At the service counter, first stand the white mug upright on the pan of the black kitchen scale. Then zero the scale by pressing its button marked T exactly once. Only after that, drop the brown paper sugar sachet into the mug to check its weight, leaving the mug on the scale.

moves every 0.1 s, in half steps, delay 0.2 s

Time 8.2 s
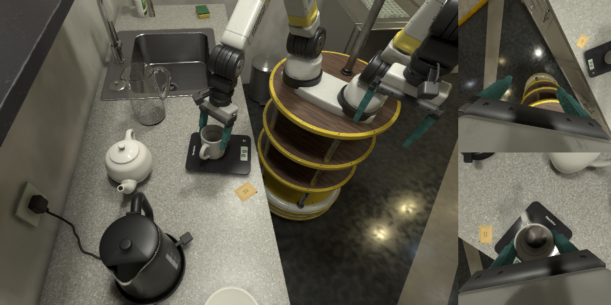C554 R491669385485597482422500563079e541559464 L594617354500600500422500562110e645547426

R502498499
R502498499
hold
hold
hold
R501500502
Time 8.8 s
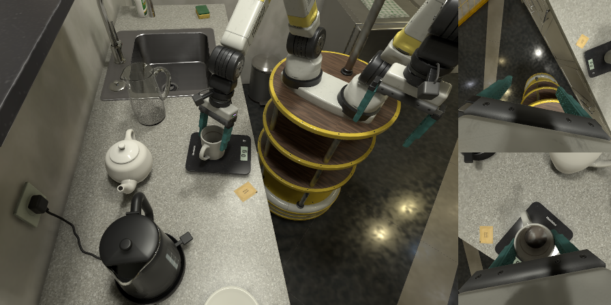C554 R491669385485597482422500563079e541559463 L594617354500600500422500562110e645547426

R501504502
R501508502
R501508502
R502510504
R501498502
hold
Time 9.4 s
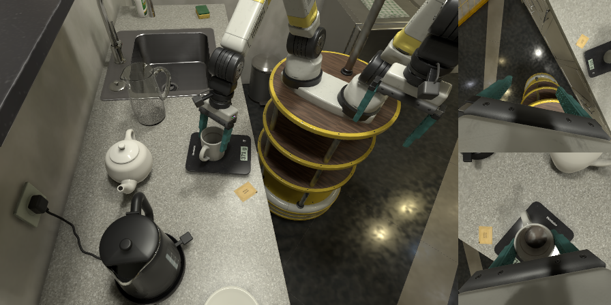C554 R491671385485597481422500563079e540560463 L594617354500600500422500562110e645547426

hold
hold
hold
hold
R502498504500500500524
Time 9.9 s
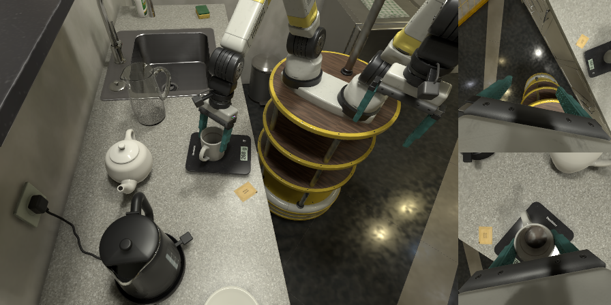C554 R491671385485597481422500563079e540560463 L594617354500600500422500562110e645547426

hold
hold
hold
hold
hold
